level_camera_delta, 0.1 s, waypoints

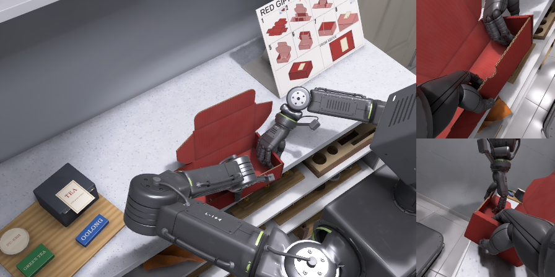R 193 1146 798, 6 94 -33, -84 -13 -52, 5, tips 9 30 103, 18 47 103, 3 49 102, -10 49 101, -23 53 92. L 80 1147 690, 7 97 -23, 26 -24 -93, 34, tips 16 -33 104, 17 -79 105, 3 -81 104, -10 -82 102, -23 -81 90. Base. Camera 2021, 1 79 61, 100 -1 0

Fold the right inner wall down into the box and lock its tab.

R499510499493500497496t508528486i499491496m500500500r500499499l500500500 L500508499497501499486t501489496i501499500m500499501r500500500l500499500 B500500500
